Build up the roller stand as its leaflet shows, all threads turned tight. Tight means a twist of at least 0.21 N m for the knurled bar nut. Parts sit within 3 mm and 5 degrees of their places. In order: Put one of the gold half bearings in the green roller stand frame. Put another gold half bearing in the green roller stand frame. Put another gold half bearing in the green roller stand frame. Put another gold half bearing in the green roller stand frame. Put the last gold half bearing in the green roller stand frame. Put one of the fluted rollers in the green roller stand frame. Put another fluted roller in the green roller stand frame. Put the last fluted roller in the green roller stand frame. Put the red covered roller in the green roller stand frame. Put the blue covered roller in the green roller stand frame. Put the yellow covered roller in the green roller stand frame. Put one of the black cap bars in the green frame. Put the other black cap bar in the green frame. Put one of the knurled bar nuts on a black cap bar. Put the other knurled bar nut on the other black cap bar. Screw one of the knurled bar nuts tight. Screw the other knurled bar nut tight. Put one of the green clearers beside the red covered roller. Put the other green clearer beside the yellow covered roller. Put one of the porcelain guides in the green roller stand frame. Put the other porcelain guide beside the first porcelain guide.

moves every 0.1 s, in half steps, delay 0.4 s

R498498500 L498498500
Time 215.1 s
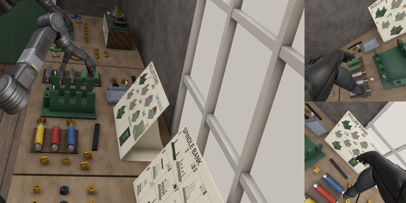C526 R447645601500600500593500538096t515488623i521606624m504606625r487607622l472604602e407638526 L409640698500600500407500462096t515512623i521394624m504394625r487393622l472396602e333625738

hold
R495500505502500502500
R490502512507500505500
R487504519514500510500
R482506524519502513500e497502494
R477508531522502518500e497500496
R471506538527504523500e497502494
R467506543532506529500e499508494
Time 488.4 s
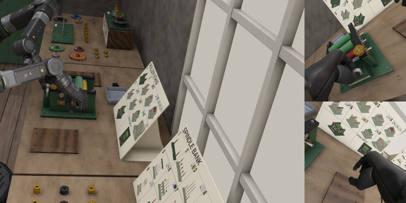C526 R449691608500600501600500509011t515528624i515565626m506543574r490541566l479539559e365651554 L408696659501600501403501475000t515460624i517447625m506455563r490458556l478458551e389618725

Lt502490497i501508497r499499500
Lt501496499i500503499r500499500
Lt500501500i500499500r500501500
Lt500501500i500499500r500501500
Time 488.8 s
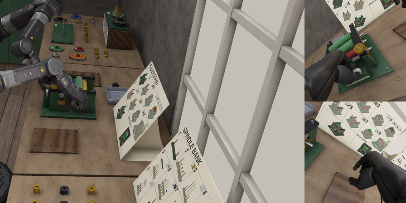C526 R449691608500600501600500509011t515528624i515565626m506543574r490541566l479539559e365651554 L408697659504600499403504475000t515460624i517447625m506455563r490458556l478458551e389618725

Lt500502500i500498500
Lt500502500i500498500
Lt500505500i499495500m500500501
Lt500510500i499489500m500499504r500501504l500501501
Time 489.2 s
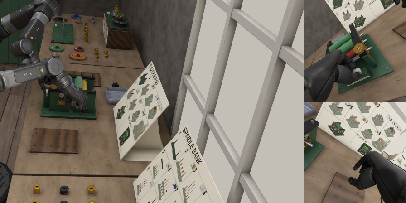C526 R449691608500600501600500509011t515528624i515565626m506543574r490541566l479539559e365651554 L408697659504600499403503475000t515461624i516446625m506455563r490458556l478458551e389618725

Lt500509500i499491500m500500505l500502503
Lt500505500m500501508r500501507l501502506
Ll501501503
L498482502m500500502r500500504l501502503
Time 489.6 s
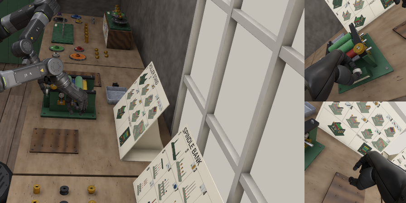C526 R449691608500600501600500509011t515528624i515565626m506543574r490541566l479539559e365651554 L408698659504600499403503475000t515464624i516443625m506455563r490458556l478458551e389618725

L498464502m500500502r500500502l501501503
L498438511r500500502l500500503
L500420522500502500500l500500502e473468542
L504422552m500500502r500500501l500500501e471472571
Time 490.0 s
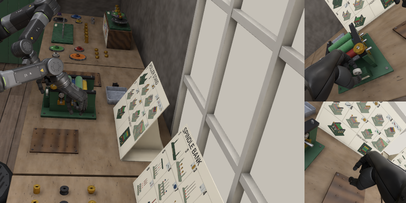C526 R449691608500600501600500509011t515528624i515565626m506543574r490541566l479539559e365651554 L408698659504600499403503475012t515472624i515434625m506456571r490460563l478460556e389618725

L505440582500502502500e472484597
L508464604500502502500
L509482612500504502500
L510496614
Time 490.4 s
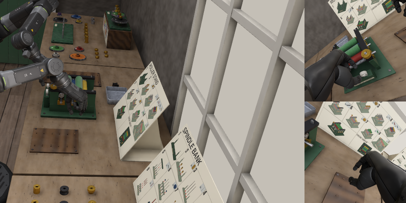C526 R449691608500600501600500509011t515528624i515565626m506543574r490541566l479539559e365651554 L408686661504600499403503476012t515472624i515434625m507456573r490460566l479461559e385613730

L509504612e464536613
L509510612502502500500e456542610
L509514612502502502500e451552607
L509520612500502502500e446562602
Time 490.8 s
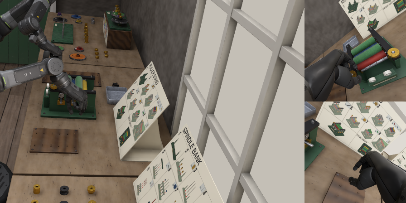C526 R449691608500600501600500509011t515528624i515565626m506543574r490541566l479539559e365651554 L410678680503600499403502478012t515472624i515434625m507456574r490460566l479461559e379613753

L509522610500502502500e441570597
L509524610e435576588
L508526608502502500500e431578576
L508528606502504500500e430590568
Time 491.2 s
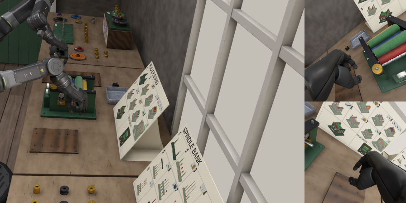C526 R449691608500600501600500509011t515528624i515565626m506543574r490541566l479539559e365651554 L412680704502600499402502479012t515472624i515434625m507456574r490460566l479461559e370622777

L507528602e435592553
L506526586502502502500
L506516562
L502508534
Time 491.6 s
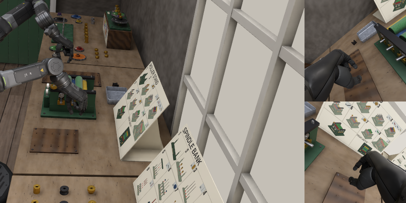C526 R449691608500600500600500509011t515528624i515565626m506543574r490541566l479539559e365651554 L414685727501600499402501481012t515472624i515434625m507456574r490460566l479461559e356638796

L500502512
hold
hold
hold
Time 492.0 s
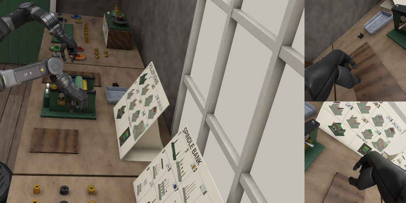C526 R449691609500600500600500509011t515528624i515565626m506543574r490541566l479539559e365651554 L416691745500600500401500483012t515472624i515434625m507456574r490460566l479461559e344654804

hold
hold
L495496497
L495496495
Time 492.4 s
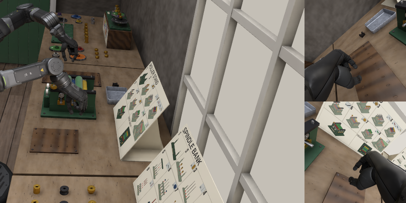C526 R449691608500600500600500509011t515528624i515565626m506543574r490541566l479539559e365651554 L416691747500600500401500483012t515472624i515434625m507456574r490460566l479461559e343655805

L497496496
hold
hold
hold
hold
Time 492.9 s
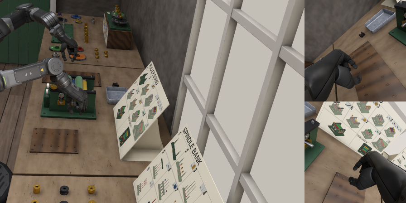C526 R449691608500600500600500509011t515528624i515565626m506543574r490541566l479539559e365651554 L416691747500600500401500483012t515472624i515434625m507456574r490460566l479461559e343655805

hold
hold
hold
hold
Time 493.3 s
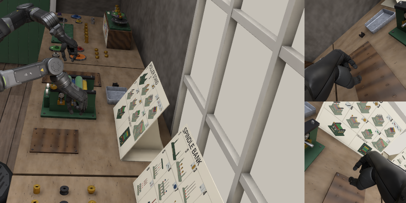C526 R449691608500600500600500509011t515528624i515565626m506543574r490541566l479539559e365651554 L416691747500600500401500483012t515472624i515434625m507456574r490460566l479461559e343655805

hold
hold
hold
hold
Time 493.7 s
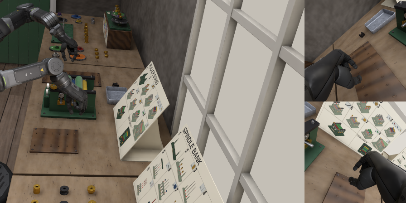C526 R449691608500600500600500509011t515528624i515565626m506543574r490541566l479539559e365651554 L416691747500600500401500483012t515472624i515434625m507456574r490460566l479461559e343655805

done
